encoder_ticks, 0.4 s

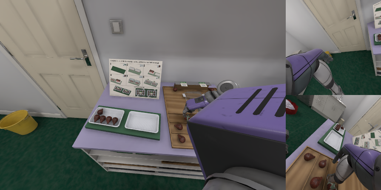R joints -19 44 50 113 86 -83 -58, 257 -448 901, -4 -5 -100, 72 69 -6, 24, tips 15 19 124, 15 74 126, 7 43 74, -10 41 66. L joints 24 68 50 114 79 -109 7, 349 471 1181, 0 0 -100, -100 0 0, 96, tips 15 12 123, 21 -106 124, 4 -106 125, -13 -107 122. Torso joints 465. Base. Head -34 42. Camera 139 -47 1358, 61 -42 -68, -56 -83 0
1833,2545,2620,3329,3032,1105,1391,24,15,19,124,15,74,126,7,43,74,-10,41,66,2326,2827,2615,3340,2942,812,2129,96,15,12,123,21,-106,124,4,-106,125,-13,-107,122,465,0,0,2048,1657,2531

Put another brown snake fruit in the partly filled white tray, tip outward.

1803,2521,2629,3278,3047,1085,1263,24,15,20,124,15,74,126,7,44,74,-10,41,66,2326,2827,2615,3340,2942,812,2129,96,15,12,123,21,-106,124,4,-106,125,-13,-107,122,465,0,0,2048,1658,2531
